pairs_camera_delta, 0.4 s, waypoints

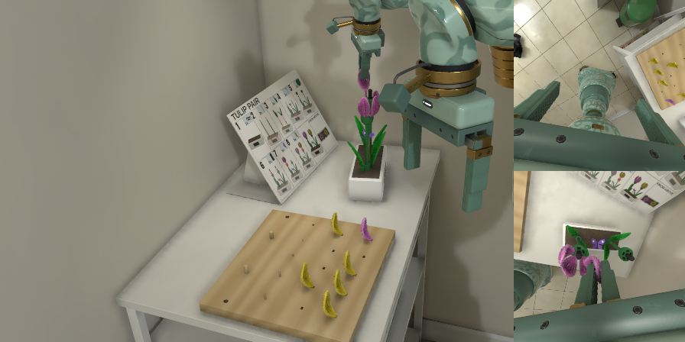R 284 -261 1416, 8 76 64, -12 -63 77, 7. L 230 10 671, 10 88 47, -33 -41 85, 110. Base. Camera 817, -10 -88 -47

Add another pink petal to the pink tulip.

R: position x=+6 y=+30 z=+22 rotation rx=+0.8 ry=+1.1 rz=+0.2 grip=-3 | L: position x=-1 y=+1 z=+0 | base forward=+0 left=+0 turn_left=+0.0
